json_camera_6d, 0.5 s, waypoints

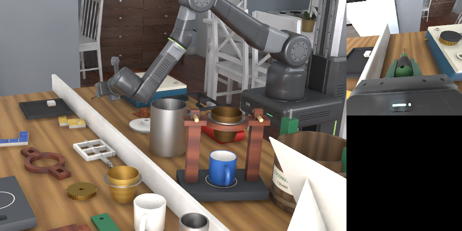R -256 -85 1803, -45 12 88, 87 -14 47, 33. Base. Camera 1403, 4 -94 -34
{"arm": {"position": [-0.256, -0.085, 1.803], "rotation": [-0.178, -0.983, 0.040, 0.874, -0.139, 0.467], "gripper": 0.033}, "base": [0.000, 0.000, 0.000]}

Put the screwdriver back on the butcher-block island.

{"arm": {"position": [-0.252, -0.047, 1.806], "rotation": [-0.175, -0.984, 0.043, 0.874, -0.135, 0.467], "gripper": 0.030}, "base": [0.000, 0.000, 0.000]}
